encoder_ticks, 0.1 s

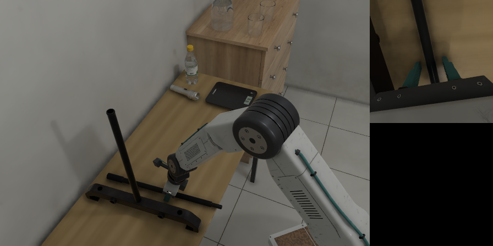R joints 58 40 108 21 17 140, 589 -561 15, 24 -19 -95, -61 -79 0, 50. Camera 680 130 1079, -17 -68 -71, -95 31 -7
2713,2498,3271,2289,2246,3638,50

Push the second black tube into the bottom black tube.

2713,2498,3271,2289,2246,3638,11
